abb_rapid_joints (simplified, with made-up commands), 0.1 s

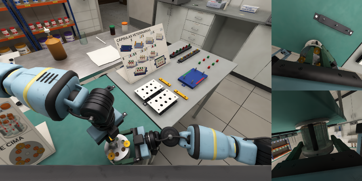R joints 53 35 -83 113 -73 22 -66, 272 72 61, -13 96 -25, -99 -14 0, 93. L joints 107 30 -108 130 -98 75 -31, 302 96 100, 0 -1 -100, 75 -66 1, 21. Torso joints 497. Base. Head 0 47. Camera 121 0 561, 68 0 -73, 0 -100 0
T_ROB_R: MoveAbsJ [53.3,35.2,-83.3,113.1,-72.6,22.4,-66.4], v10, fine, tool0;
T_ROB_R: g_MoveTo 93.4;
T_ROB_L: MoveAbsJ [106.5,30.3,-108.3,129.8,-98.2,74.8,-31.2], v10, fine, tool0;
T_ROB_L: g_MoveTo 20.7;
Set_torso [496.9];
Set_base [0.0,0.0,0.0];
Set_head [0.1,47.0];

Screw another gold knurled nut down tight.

T_ROB_R: MoveAbsJ [52.9,35.1,-83.2,112.7,-72.2,22.6,-66.9], v20, fine, tool0;
T_ROB_R: g_MoveTo 83.7;
T_ROB_L: MoveAbsJ [107.6,29.9,-109.9,129.6,-98.0,73.3,-57.5], v80, fine, tool0;
T_ROB_L: g_MoveTo 0.0;
Set_torso [498.0];
